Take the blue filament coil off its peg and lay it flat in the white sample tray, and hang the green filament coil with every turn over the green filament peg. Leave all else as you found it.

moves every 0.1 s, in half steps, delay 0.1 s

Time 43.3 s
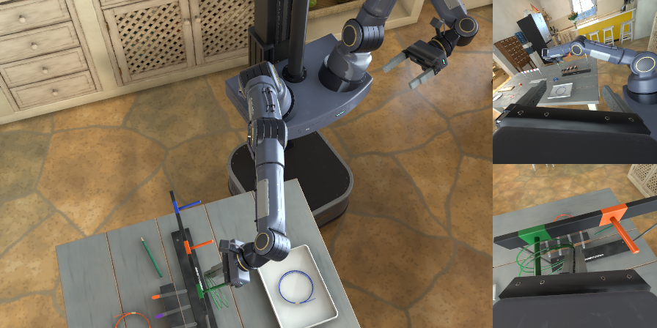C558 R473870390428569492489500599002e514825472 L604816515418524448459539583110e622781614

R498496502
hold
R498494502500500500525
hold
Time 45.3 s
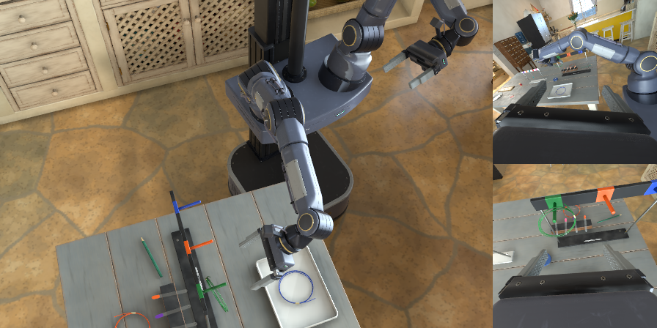C558 R501861393430568481475500597110e525814481 L604816515418524448459539583110e622781614

R506496502500498500500
hold
hold
hold
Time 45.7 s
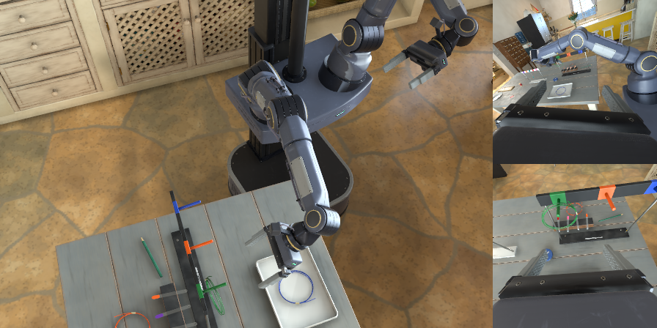C558 R504860393430568479472500596110e527813482 L604816515418524448459539583110e622781614

hold
hold
hold
hold
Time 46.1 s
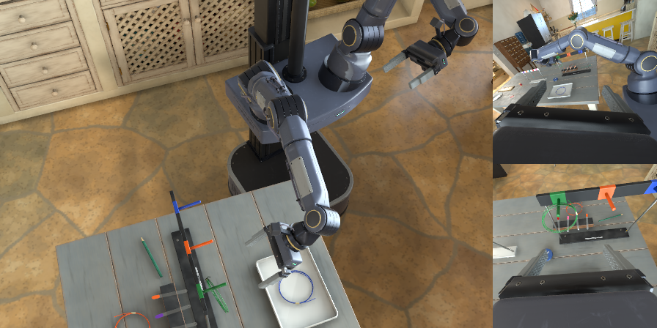C558 R504860393430568480472500596110e527813482 L604816515418524448459539583110e622781614

hold
hold
hold
hold
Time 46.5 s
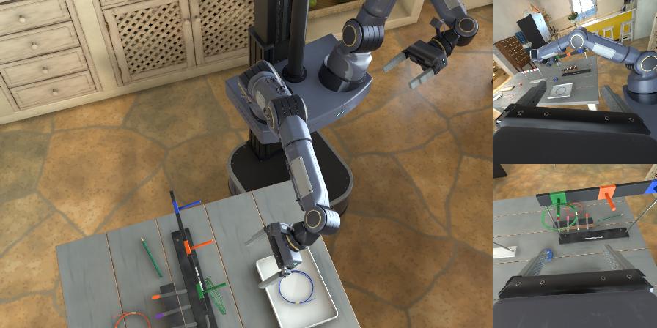C558 R504860393430568480472500596110e527813482 L604816515418524448459539583110e622781614

hold
hold
hold
hold
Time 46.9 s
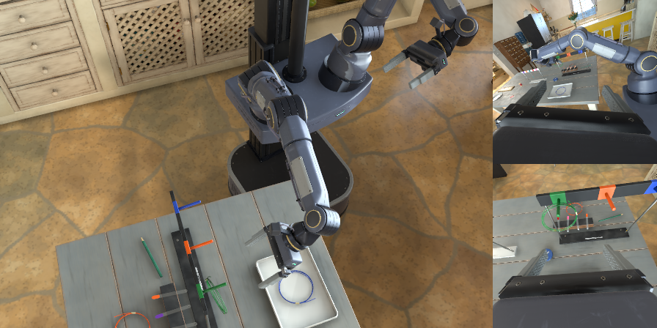C558 R504860393430568480472500596110e527813482 L604816515418524448459539583110e622781614

hold
hold
hold
hold
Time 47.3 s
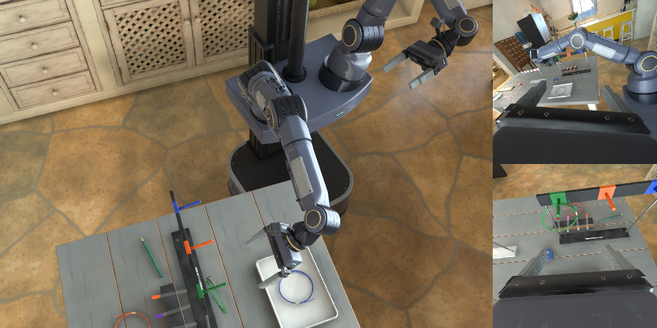C558 R504860393430568480472500596110e527813482 L604816515418524448459539583110e622781614

hold
hold
hold
hold
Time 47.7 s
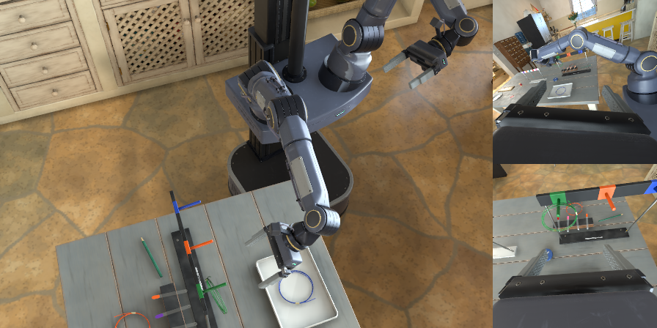C558 R504860393430568480472500596110e527813482 L604816515418524448459539583110e622781614

done
